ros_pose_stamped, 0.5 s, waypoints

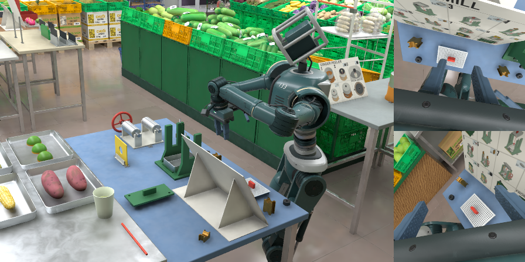R 329 120 1145, -28 80 -54, 92 6 -38, 110. L 394 264 1160, -14 -9 -99, 52 -86 0, 42. Base. Camera 575 1844 1861, -5 -92 -40, -100 4 3
right_pose: {position: {x: 0.3287, y: 0.1205, z: 1.1446}, orientation: {x: -0.661, y: -0.576, z: -0.180, w: 0.447}}
right_gripper: {position: 0.1100}
left_pose: {position: {x: 0.3938, y: 0.2642, z: 1.1604}, orientation: {x: 0.960, y: 0.267, z: -0.082, w: 0.023}}
left_gripper: {position: 0.0417}
base: {forward: 0.0000, left: 0.0000, turn_left: 0.000}

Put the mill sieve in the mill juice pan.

right_pose: {position: {x: 0.2592, y: 0.1832, z: 1.0096}, orientation: {x: -0.557, y: -0.770, z: -0.129, w: 0.284}}
left_pose: {position: {x: 0.3948, y: 0.2643, z: 1.1610}, orientation: {x: 0.960, y: 0.267, z: -0.082, w: 0.023}}
base: {forward: -0.0002, left: 0.0001, turn_left: 0.000}
